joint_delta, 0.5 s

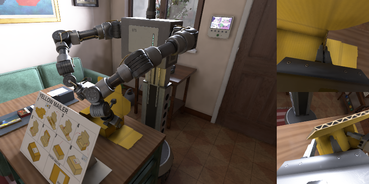R joints 82 34 -116 95 -41 30 -23, 421 -134 81, -41 55 -73, 18 83 53, 45. L joints 82 -7 -135 55 -65 50 -28, 447 76 32, -59 0 -81, 0 100 0, 3. Torso joints 815. Base. Camera 997 584 629, -73 -51 -46, -58 81 4

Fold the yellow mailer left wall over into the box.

R531277388285349682495509 L496498501496503496503502 B500500500
